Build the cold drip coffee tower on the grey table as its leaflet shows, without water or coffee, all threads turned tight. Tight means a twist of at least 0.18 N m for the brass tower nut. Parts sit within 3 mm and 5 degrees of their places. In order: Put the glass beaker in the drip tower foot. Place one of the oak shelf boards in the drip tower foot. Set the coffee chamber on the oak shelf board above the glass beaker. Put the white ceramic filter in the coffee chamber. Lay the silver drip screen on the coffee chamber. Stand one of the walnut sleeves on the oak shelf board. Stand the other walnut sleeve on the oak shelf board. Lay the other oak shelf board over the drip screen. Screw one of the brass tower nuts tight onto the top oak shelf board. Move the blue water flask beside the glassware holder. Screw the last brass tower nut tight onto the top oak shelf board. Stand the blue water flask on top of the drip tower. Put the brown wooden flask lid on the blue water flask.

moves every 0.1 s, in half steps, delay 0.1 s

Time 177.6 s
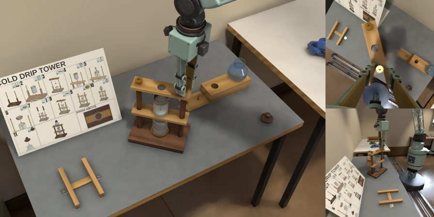C548 R524744499500600500552500585035e607594445

R500500500500418500500
R500500500502418499500
R500500500502418499500
R500500500500418500500
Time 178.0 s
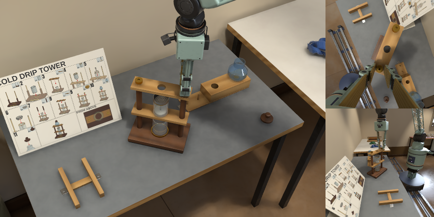C548 R524744499500600500492500600035e606594445

R500500500500418500500
R500500500500418500500
R499500498500418500500
R500500500500418500500
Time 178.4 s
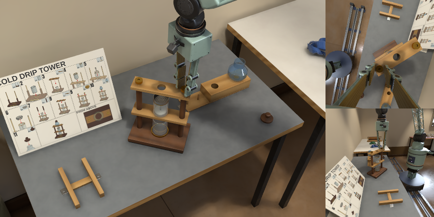C548 R524744499500600500436500577035e606594445

R500500500500418500500
R500500500500418500500
R500500500500418500500
R500500500500418500500
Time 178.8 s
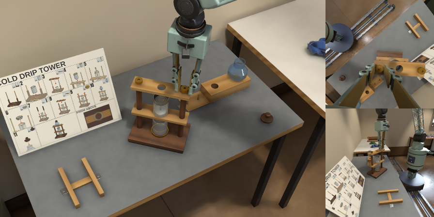C548 R524744499500600500403500525035e606594445

R500500500500418500500
R500500500500424500500
R500500500500452500500
hold
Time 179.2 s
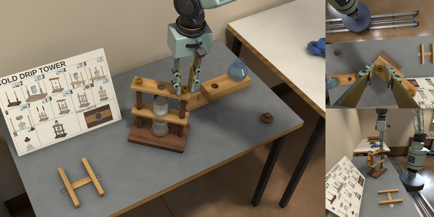C548 R524744499500600500406500465035e607594445

hold
hold
R500500500500504500486
R500500500500512500500
